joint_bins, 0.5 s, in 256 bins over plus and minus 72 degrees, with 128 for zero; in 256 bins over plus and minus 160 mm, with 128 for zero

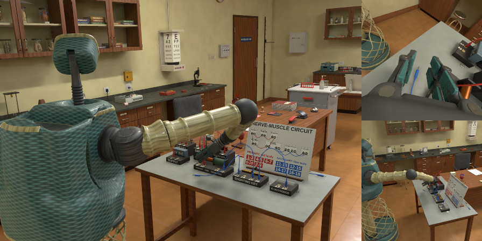R joints 106 46 46 85 -14 -59 74, 778 -218 128, -18 76 -62, 97 23 0, 36. Torso joints 679. Base. Camera -907 -935 817, 87 43 -24, 44 -90 -4

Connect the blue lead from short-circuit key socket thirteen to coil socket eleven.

116 127 132 124 131 133 122 81 129 128 128 128
